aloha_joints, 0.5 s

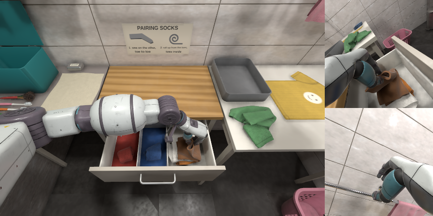R joints 135 67 -78 94 66 -59 43, 837 -451 1426, 52 10 -85, 85 -16 50, 52, tips 22 22 153, 30 94 155, 6 94 154. L joints 82 29 -86 112 64 -50 -11, 503 -143 768, 0 -4 -100, 0 100 -4, 0, tips 22 -44 154, 30 -65 155, 6 -63 154. Torso joints 453. Base. Head 0 52. Camera 205 0 1403, 62 0 -79, 0 -100 0
[1.427, 0.509, -1.504, 1.947, 1.121, -0.870, -0.187, 0.00, 0.022, -0.044, 0.154, 0.030, -0.065, 0.155, 0.006, -0.063, 0.154, 2.349, 1.171, -1.355, 1.639, 1.156, -1.031, 0.747, 0.44, 0.022, 0.022, 0.153, 0.030, 0.094, 0.155, 0.006, 0.094, 0.154, 0.453, 0.000, 0.000, 0.000, 0.001, 0.906]

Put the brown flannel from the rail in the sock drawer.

[1.397, 0.551, -1.521, 1.931, 1.137, -0.802, -0.251, 0.00, 0.022, -0.057, 0.150, 0.030, -0.055, 0.152, 0.006, -0.061, 0.152, 2.349, 1.171, -1.355, 1.639, 1.156, -1.031, 0.748, 0.44, 0.022, 0.021, 0.153, 0.030, 0.094, 0.155, 0.006, 0.094, 0.154, 0.453, 0.000, 0.000, 0.000, 0.000, 0.906]
